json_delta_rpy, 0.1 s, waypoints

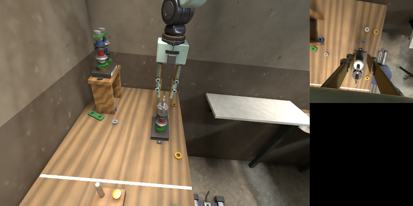R 778 136 185, -1 0 -100, -48 -87 0, 46. Base. Camera 301 462 566, 68 -39 -62, -44 -89 8

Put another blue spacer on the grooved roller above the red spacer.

{"arm": {"position": {"x": 39.7, "y": -28.8, "z": -93.2}, "rotation": {"roll": 0.1, "pitch": -0.4, "yaw": -0.1}}, "base": {"forward": -0.1, "left": 0.1, "turn_left": 0.0}}
